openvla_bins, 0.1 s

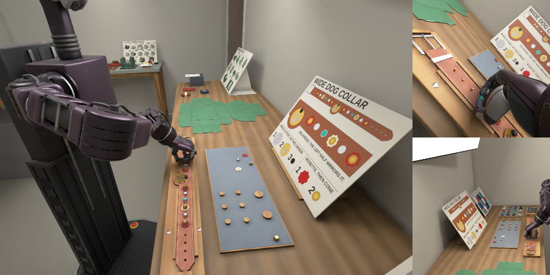R -73 85 771, 4 88 48, 97 -15 20, 3, tips 14 27 90, 15 48 91, 5 37 58, -8 34 51, -18 34 46. Camera 1339, -4 -88 -48

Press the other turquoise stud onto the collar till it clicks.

128 129 129 128 128 128 1 128 130 126 128 126 126 128 128 127 128 128 128 128 128 127
